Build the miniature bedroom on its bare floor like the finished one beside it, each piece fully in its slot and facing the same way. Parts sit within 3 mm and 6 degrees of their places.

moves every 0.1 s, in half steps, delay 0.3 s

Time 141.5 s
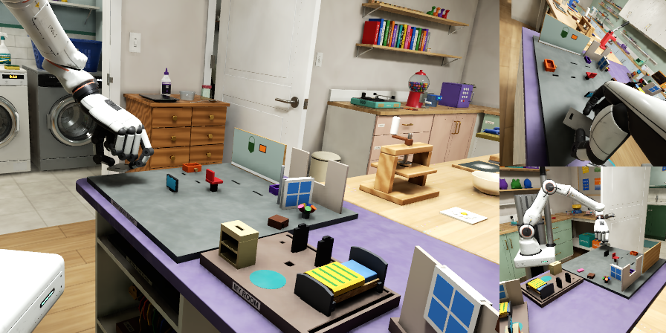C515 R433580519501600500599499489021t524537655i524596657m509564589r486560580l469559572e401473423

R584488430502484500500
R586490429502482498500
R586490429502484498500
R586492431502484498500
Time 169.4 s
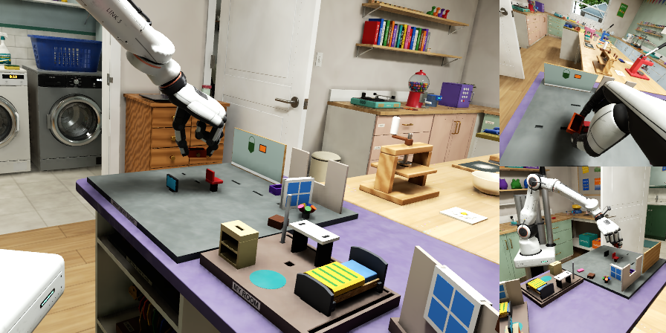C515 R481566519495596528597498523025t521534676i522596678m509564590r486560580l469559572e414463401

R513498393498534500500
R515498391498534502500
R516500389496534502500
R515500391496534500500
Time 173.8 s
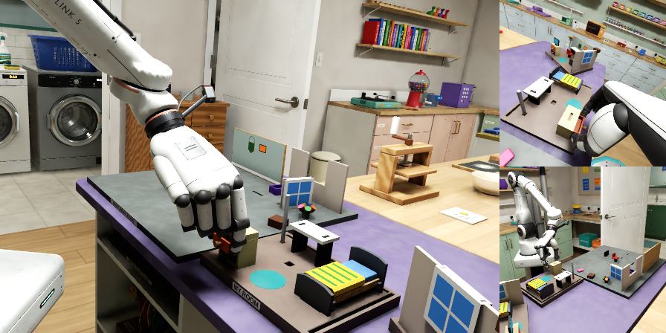C515 R502577418523596516561499421025t521534676i522596678m509564590r486560580l469559572e399460373

hold
hold
hold
Rt501510498i501491498
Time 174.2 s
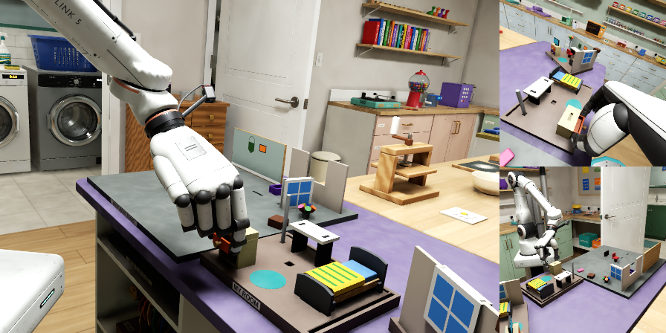C515 R502577418523596516561499421025t521534676i522596678m509564590r486560580l469559572e399460373

Rt500502500i500498500
Rt500499500i500501500
Rt500498500i500501500
Rt500498500i500502500
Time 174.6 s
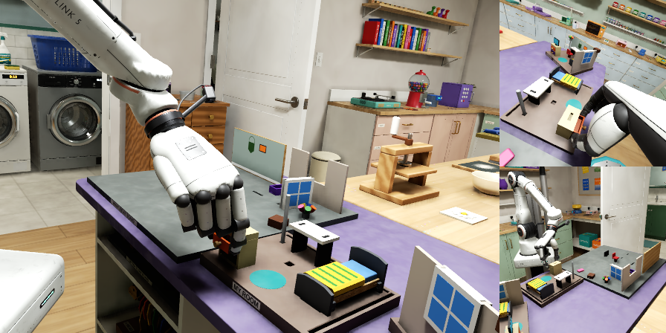C515 R502577418523596516561499421026t521534677i522597678m509564590r486560580l469559572e399460373

Rt500498500i500502500
Rt500496500i500506500m500499504r500499502l500499502
Rt500497500m500499508r501496505l501496504
Rm500500508r500498508l500499506
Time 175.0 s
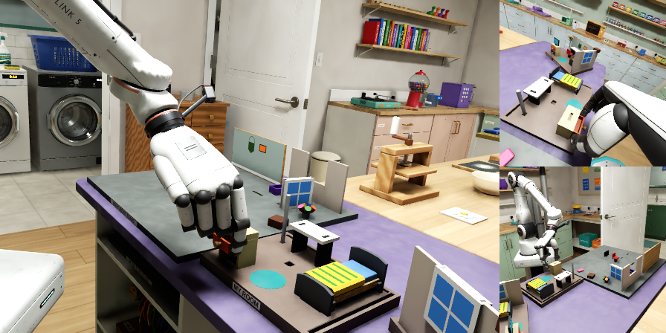C515 R502577418523596516561499421029t521531677i522599678m509564590r486560580l469559572e399460373

Rm500500509r500499506l501499504
R494500495m500499507r500500504l500501505
R482500484498500500500m500499506r500500503l501498506
R475500469r500500503
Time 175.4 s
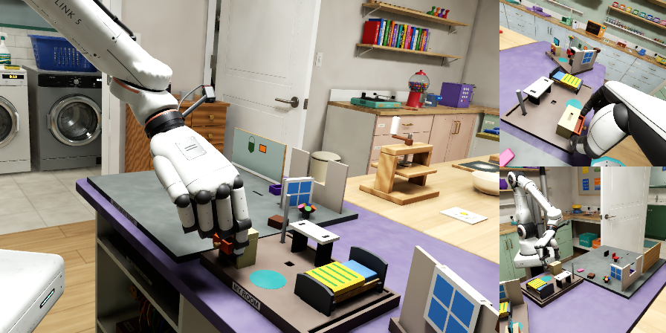C515 R502577418523596516561499421034t521528677i522605678m509563601r486557588l469557578e399460373

R487500454r500500503l501499504
R503502448r500500503
R520502464m500500501r500500503
R530500485
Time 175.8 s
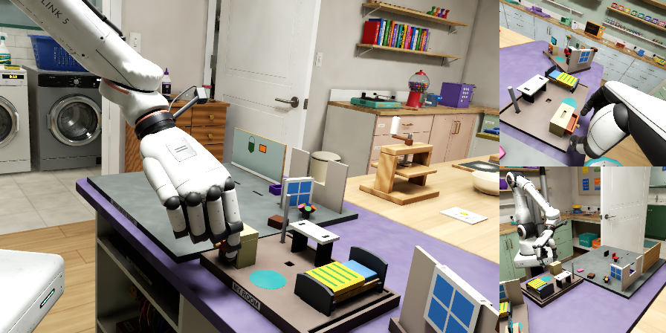C515 R498577412523596516561498421034t521528677i522605678m509562605r486557591l470555584e394460369

R528500501
R519500510
R511498509
R508498505
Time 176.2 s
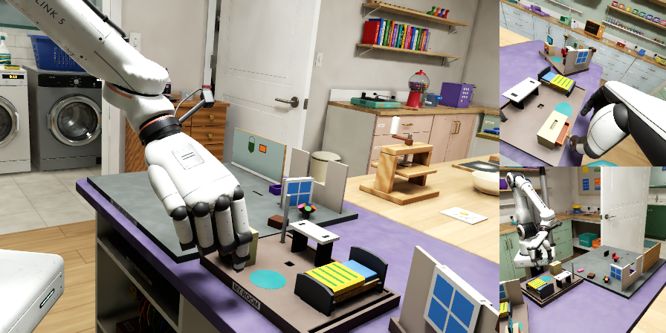C515 R504577407522596516561499421034t521528677i522605678m509562605r486557594l470556585e395460371

hold
hold
hold
hold
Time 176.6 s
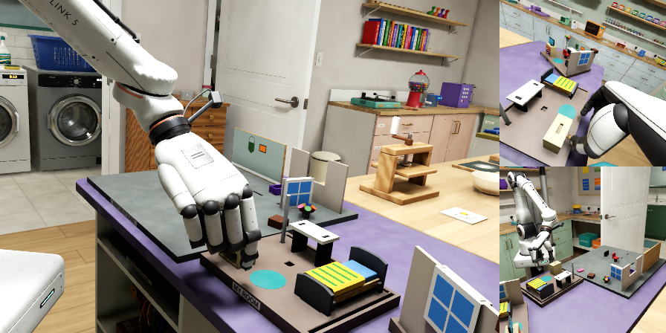C515 R505577409523596515561498421034t521528677i522605678m509562605r486557594l470556585e397460373

R487498491
R474492481498500500500
R474466479
R485440490t500503500i500497500
R498436524498504504500t500505499i500495499m500500499r500500499l500500499
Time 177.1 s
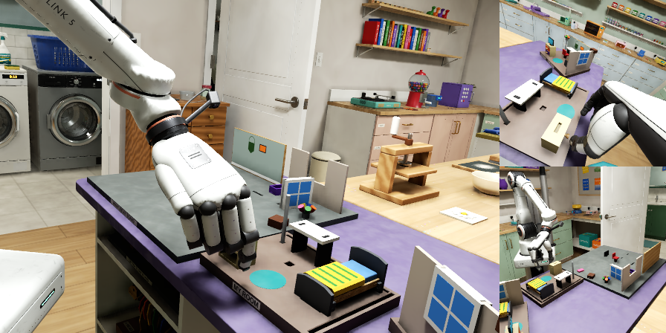C515 R503577407523596515561498421034t521528677i522605678m509562605r486557594l470556585e394460370

R510448561495510510500t500502500i500498500m499500500r499500500
R518470592493514513500t500504499i500496499m500500499r500500499
R519488607490514515500t500499500i499501500m500500501r500500501
R521498611490514515500l501500500
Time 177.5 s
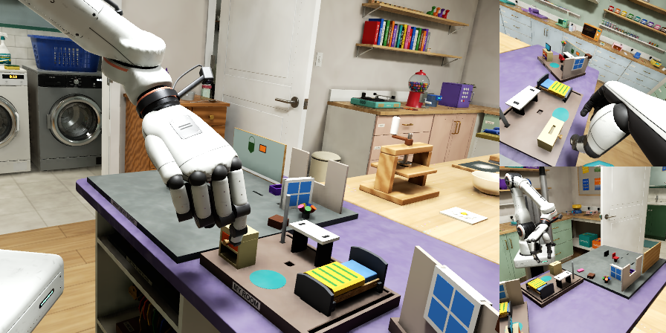C515 R501564411522597512558498419029t521532676i522601678m509562605r486557593l470556584e393460368

R521500611492514515500
R519502607494514515500
R519506605497514514500
R518522594497512512500
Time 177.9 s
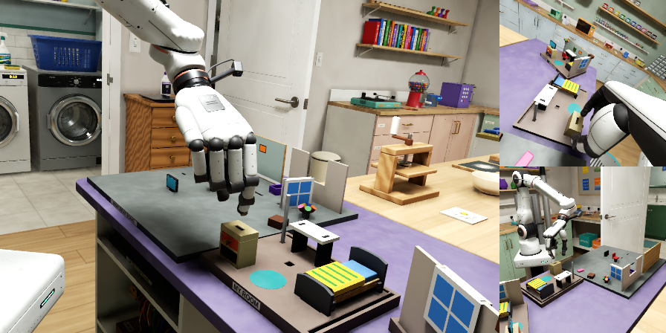C515 R505563434512599503548497413030t521531676i521602678m509562606r486557594l470556584e413461388

R514540578497510512500
R509554553499506508500
R507560533502504504500
R503552514
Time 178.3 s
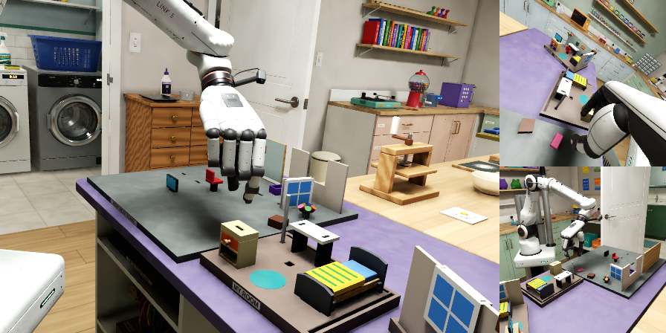C515 R508567454503600498540497408030t521531676i521602678m509562606r486557594l470556584e428469408

R499538506
R498522500502500500500
R500510498
R500502498
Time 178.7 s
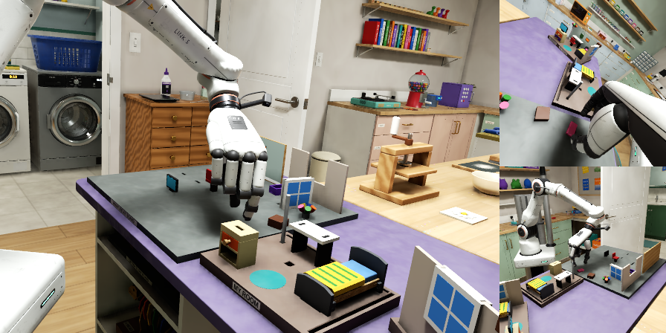C515 R509578459501600497538497407030t521531676i521602678m509562606r486557594l470556584e433474415

hold
hold
R498510498502500500500
R498522498
R498528498
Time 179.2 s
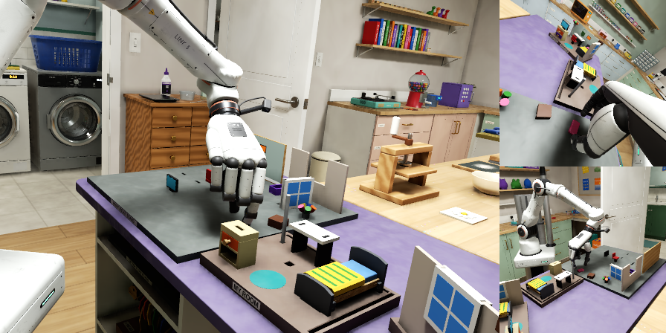C515 R509580459500600498538498407030t521531676i521602678m509562606r486557594l470556584e433474415

R498526498
R498516498
hold
hold
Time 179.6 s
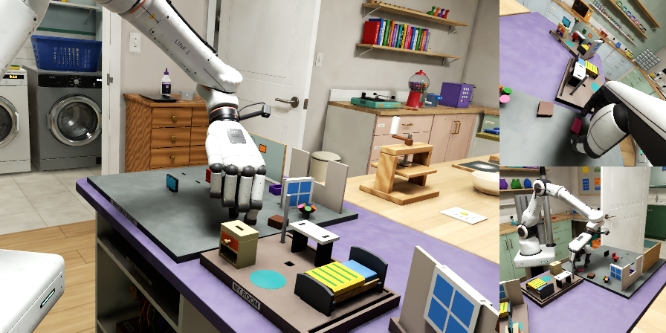C515 R509585459500600498538499407030t521531676i521602678m509562606r486557594l470556584e434475417

Rt500501500i500498500
Rt500504500i500496500
hold
Ri500496500
Rt500503500i500496500
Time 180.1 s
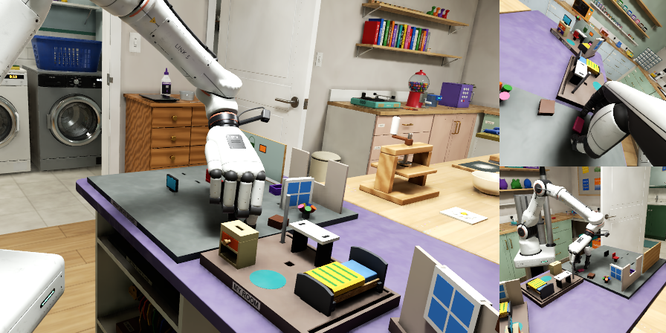C515 R509586459500600499538499407029t521531676i521601678m509562606r486557594l470556584e434475416

Rt500503500i500496500
Ri500495500
Rt500504500i500495500
Ri500495500
Rt500504500i500495500
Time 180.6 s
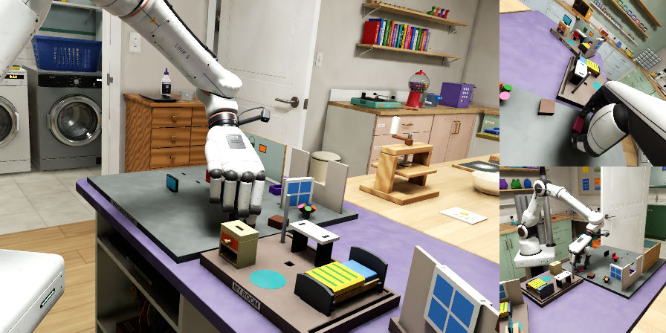C515 R509586459500600499538499407024t521534676i522597678m509562606r486557594l470556584e434475416

Rt500504500i500494500
Rt500502500i500496499m500500499r500500499
R498502498t501505499i501493498m500500496r500500496l500500497
Rm500499495
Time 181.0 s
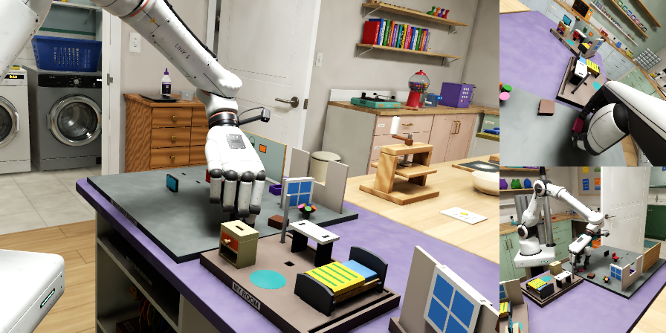C515 R509586459500600499538499407019t521537677i521593679m509562606r486557594l470556584e434475417

R498498498t501507498i501492498m500500495r500500496l501500496
R498486498t501507499m500500495r500500496l501501496
R500472498
R500464498i500493499m500500496r500501496l500501497
R498468498t500508499m500500496r500501496l500501497
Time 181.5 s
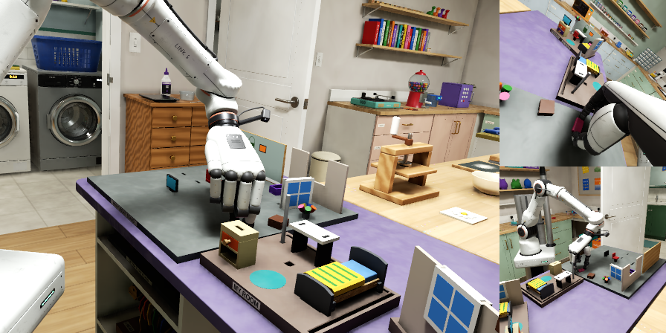C515 R509586459500600499538499407018t521537676i522592678m509562600r486557590l470556581e434475416

R498478500
R498486500m500501496r499501497l500501497
R500494498
hold
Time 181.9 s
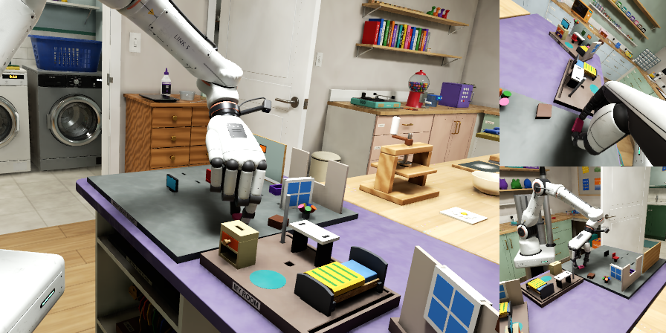C515 R509579459500600499538499407018t521537677i521592679m509562595r486557585l470557576e433473414

Ri501493498r500502499
hold
R498496498
R498478498
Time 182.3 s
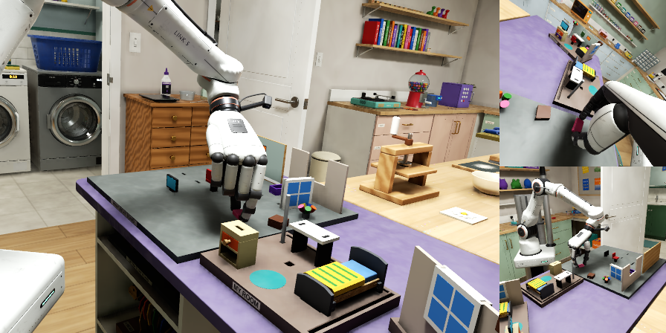C515 R509578459500600499538499407019t521537677i521592679m509563592r486558582l469558574e433473414

R500454498
R505426492500498500500
R514410481500496500500
R532414463500494500500
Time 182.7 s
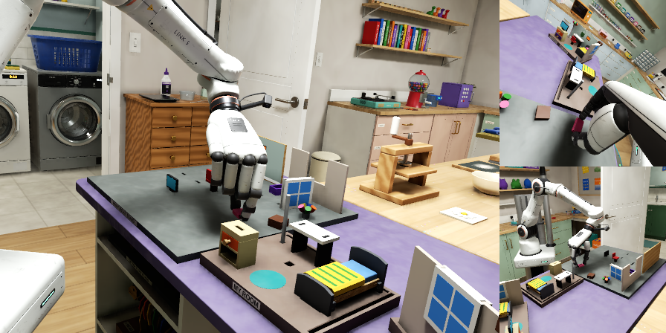C515 R509575459500600499538499407019t521537677i521591678m509563592r486560582l469558574e432472413

R550432445500492500500
R563460432500490500500
R572480423500488500500
R573496421500488500500
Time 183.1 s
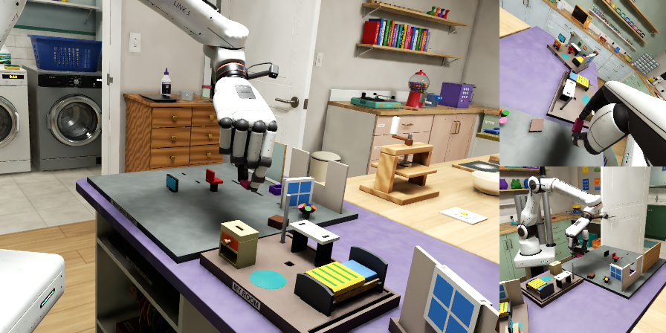C515 R514558453500600499541499409019t521537677i521591678m509563592r486560582l469558574e429468406

R575500419500488498500
R573502421500488498500
R573502419498488498500
R573504419498488498500
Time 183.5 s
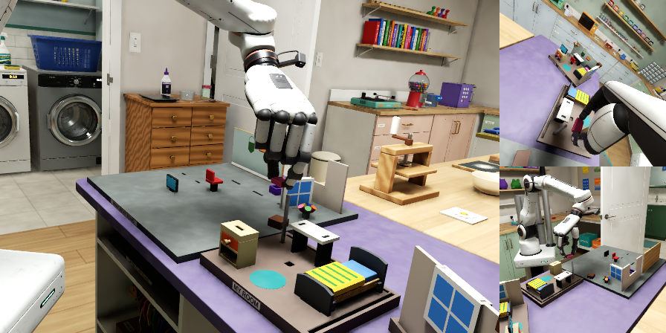C515 R530554437499600500549500413019t521537677i521591678m509563592r486560582l469558574e432467399

R570510423500490498500
R561524432500490496500
R552540441500490496500
R534554459
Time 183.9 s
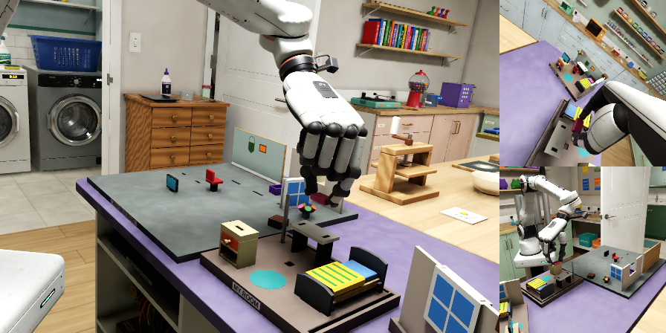C515 R546555420498600499557500418019t521537677i521591678m509563592r486560582l469558574e437468395

R521562472500498498500
R509556487500498498500
R503540494
R498522500
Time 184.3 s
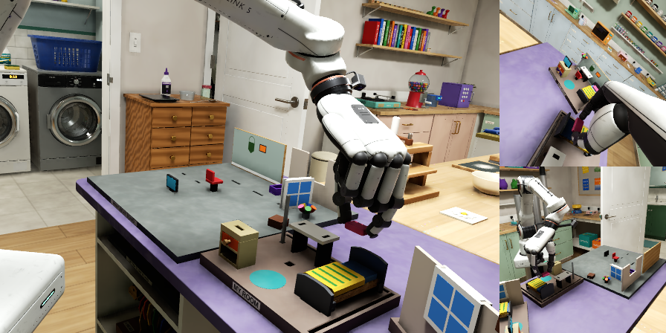C515 R556564409499600500561501421019t521537677i521592678m509563592r486560582l469558574e442470393

R496512500
hold
hold
hold
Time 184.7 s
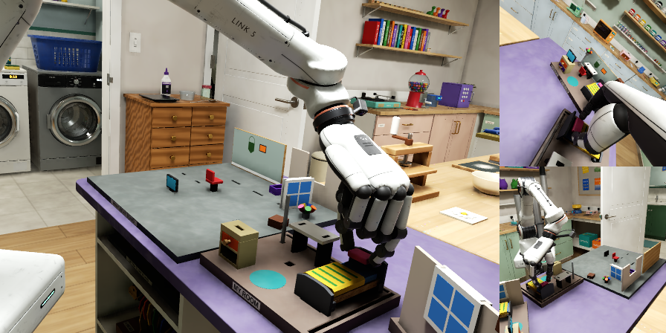C515 R558572408499600500562500422019t521537677i521591678m509563592r486560582l469558574e444471394

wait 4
R496504498
R496512498
R496512498
R498508498
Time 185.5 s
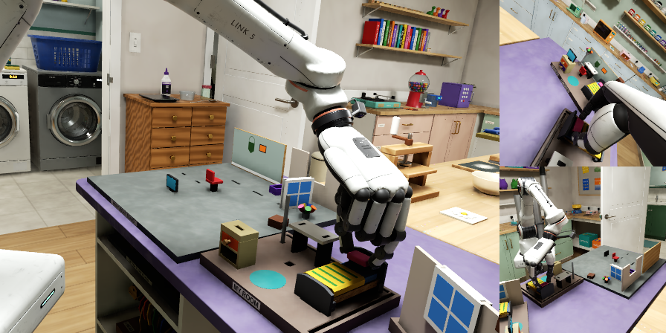C515 R557573408500600500562500421019t521537677i521591678m509563592r486560582l469558574e444471394

hold
R498500498
R496500498
R496502498
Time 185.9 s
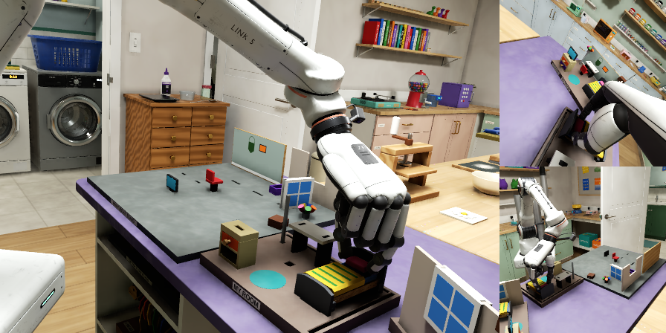C515 R557575408499600500562500421019t521537677i521592678m509563592r486560582l469558574e445472394

hold
hold
Rt500504499i501497499
Rt501500500i500499500
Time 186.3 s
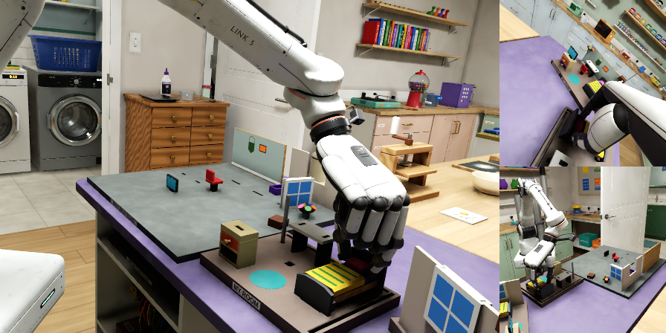C515 R557576407500600500562500421019t521537677i522592678m509563592r486560582l469558574e445472394

Rt500499500i500501500
Rt500498500i500501500
Rt500498500i500502500
Rt500497500i500503500
Rt500494500i500508500m500498504r500499503l500498503
Rt500497500m500497506l500498505
Rm499499510r500498508
Ri500501500m499501509
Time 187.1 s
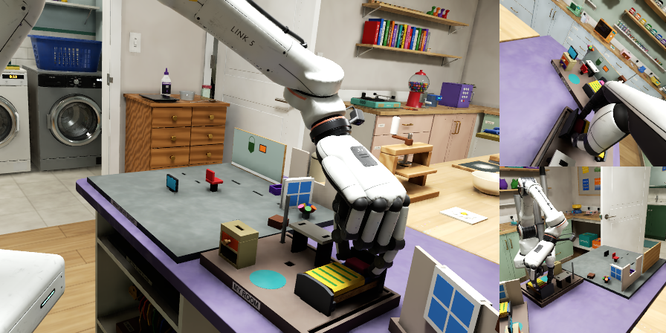C515 R557576407499600500562500421026t521533677i521597678m509562593r486559582l469558574e445472394

Rr500499506l501500502
Rl501500502
R498490500m500500502r500500503l501500502
R498476500l500500502
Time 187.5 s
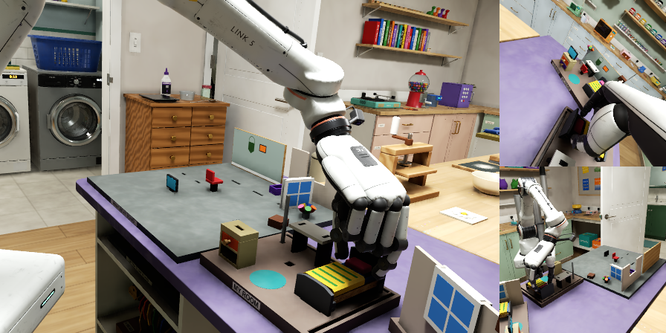C515 R557576407499600500562500421029t521531677i522602678m509561603r486557590l469556579e445472394

R498454498l500500503
R498434498
R500420498
R500416498l501499501
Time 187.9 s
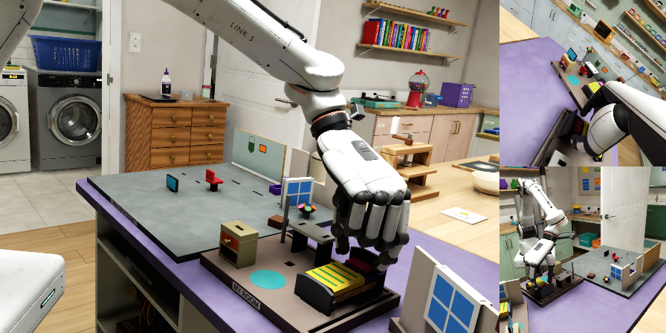C515 R557571408500600500562500421029t521531677i522602678m509561605r486557593l469556582e443471394

R498428498
R498448498
R498468498
hold
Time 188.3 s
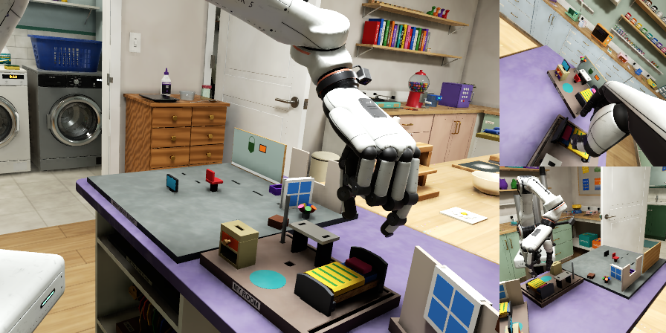C515 R557554407500600500562500421029t521531677i522602678m509561605r486557593l470555584e439469392

hold
hold
R498498500
Rt500499500i500502500m500501501
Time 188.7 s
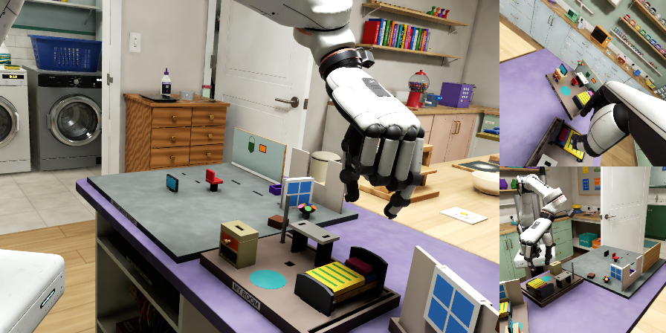C515 R557551407499600500562500421029t521531677i522602678m509561605r486557593l470555584e439468392

Rt500489502i501513502m499502516
Rt500474502i502528502m498514545
Rt500461499i507537499m498553565
Rt501469498i508527498m498585553
Rt501478496i509515497m502570525
Ri506508498
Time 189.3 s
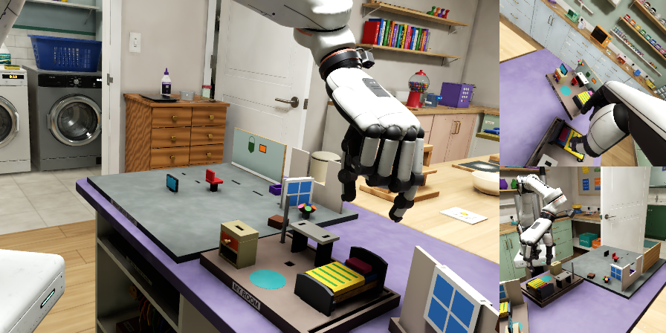C515 R557551408499600500562500421061t521513679i523623681m507567638r486557593l470555584e439468392

Rm502510499
Rm501504500
hold
R498496498t500507501i500499500m500497500
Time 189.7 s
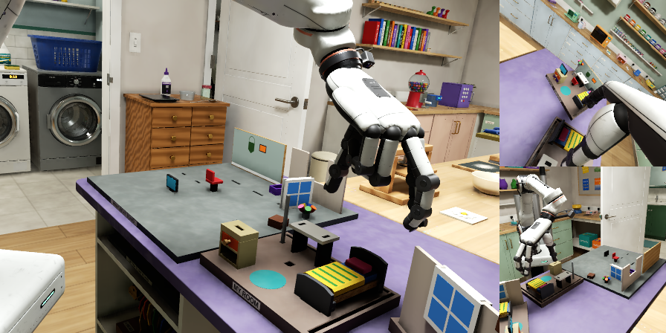C515 R557551408499600500562500421136t522485675i533643679m508646678r486557593l470555584e439468392

R494482503500498500500t500513502i500493500m500491500
R489466511500496500500t500516501i500490500m500488500
R479470530498488498500t499513500m500488500
R469488547498480498500t499510500i500492499m500488500
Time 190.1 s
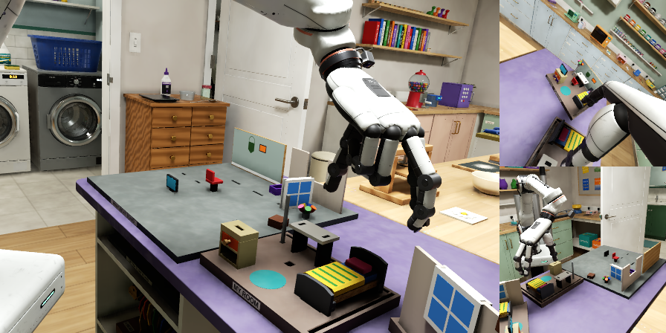C515 R557549408499600500562500422131t522491676i534642679m509645678r486557593l470555584e438468392

R462502554500476500500t500511500i500490500m500488500
R462506554500476500500t500514500i500489500m500488500
R460508556500476500500i500489500m500488500
R460508556502476500500t500510500i500489500m500488500
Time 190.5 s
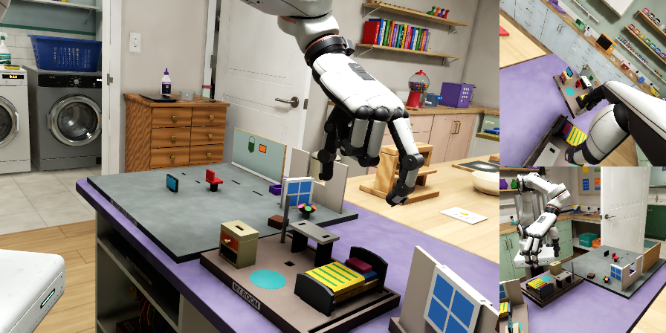C515 R550546419500600498573499432097t521509677i534627678m509627678r486557593l470555584e432466392

R462506554502476500500t500509500i500489500m500488500
R462506554500476500500t500509500i500489500m500488500
R462508556500478500500t500508500i500488500m500488500
R460508556502478500500t500509500i500487500m500488500
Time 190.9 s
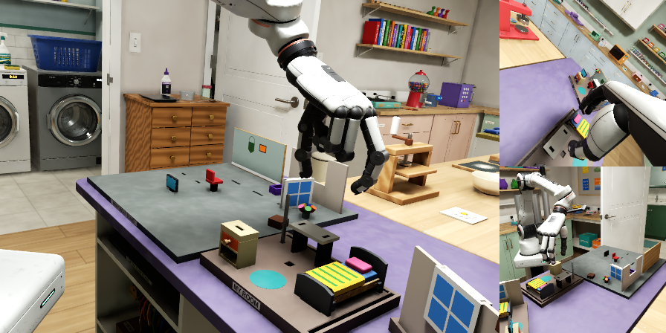C515 R543548430501600498583498445072t521521677i534615678m509614678r486557593l470555584e426464391

R460506554502476500500t500509500i500487500m500488500
R462506554502476500500t500510500i500487500m500488500
R462508556502476500500t500510500i500492500m500494500
R462508556502476500500t500510500i500493500m500495500
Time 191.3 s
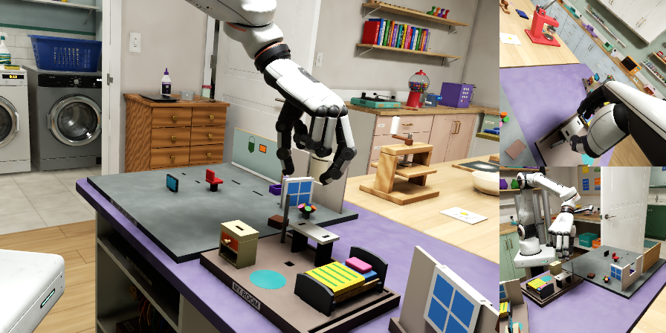C515 R535550442502600498592497460045t521532677i534599678m509598678r486557593l470555584e422463391

R462508554502476500500t500501499i500497499m500498499
R462508554502476500500t500504499i500494499m500494499r500501497l500501497
R462508554502476500500t500502500i500499500m500498500r500500501l500500501
R462506554502476500500t500503500i500499500r499500500l500501500
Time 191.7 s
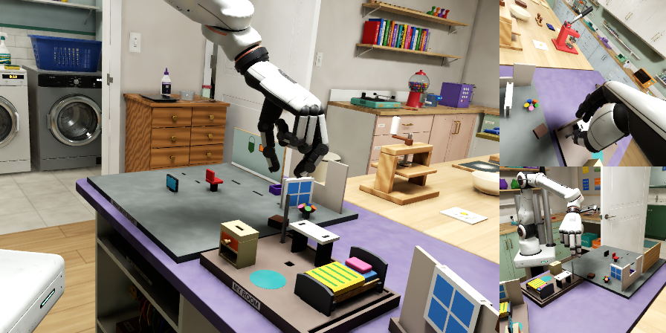C515 R527552455502600498597497478026t521543677i534589678m509590678r486557593l470555584e419462391

R462506552502478500500t500499500i500502500r500500502l500500502
R462508554502476500500t500501500i500501500
R462508556502476500500
R464506555502478500500
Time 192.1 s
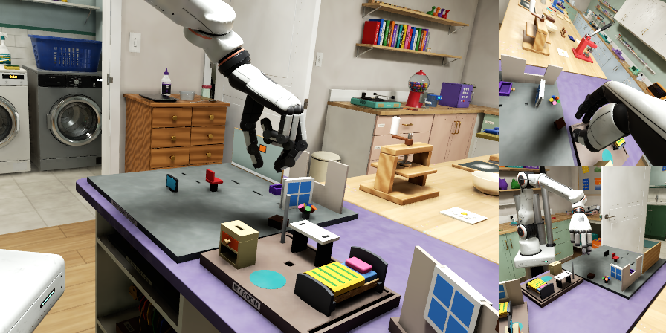C515 R520554468503600498600497495022t521544676i534587678m509588678r486557593l470556584e417462392

R462506554502476500500
R462508554502476498500
R464508555502476498500
R464508555502476500500
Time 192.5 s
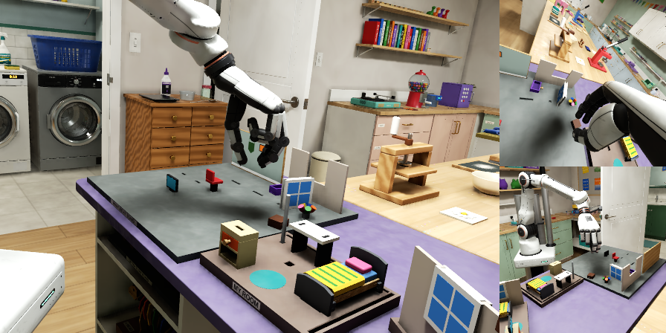C515 R511556480503600499599497514022t522545676i534588678m509588678r486557594l470556585e416462394

R464506557502476500500
R464506555502478500500
R462508554502476500500
R462508554502476500500
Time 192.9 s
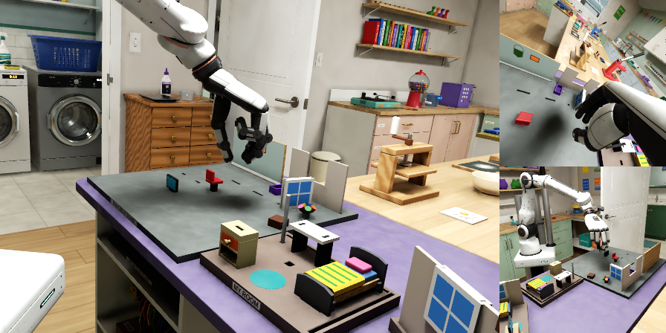C515 R504558493505600499595496531022t522545676i534588678m509588678r486557594l470556585e416463397

R464508555502478500500
R464508555502476500500
R464514553502476500500
R467518547504480500500
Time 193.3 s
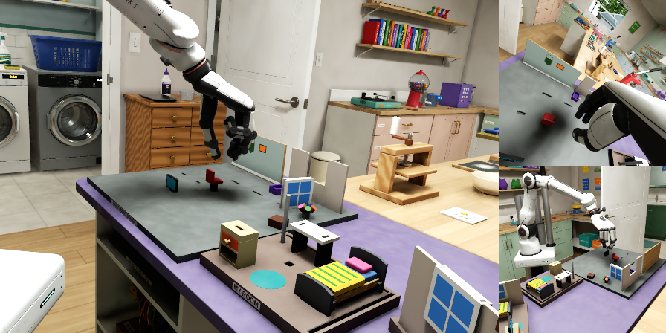C515 R496560506505600500588495548022t522545676i534588678m509588678r486557594l470556585e417464401

R479524532504486500500
R488526515502492500500
R496522504
R500512498
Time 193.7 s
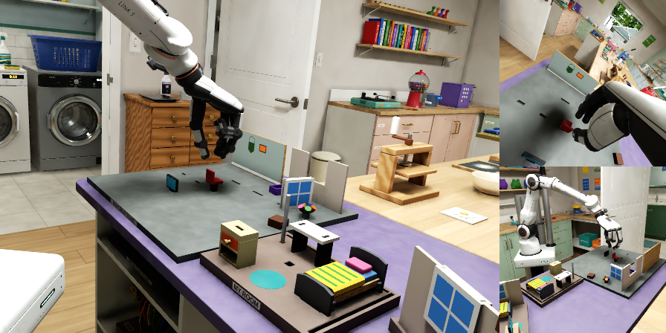C515 R489565516505600501580495560022t522545676i534588678m509588678r486557594l470556585e418465405

R500504496
R500500498
hold
hold
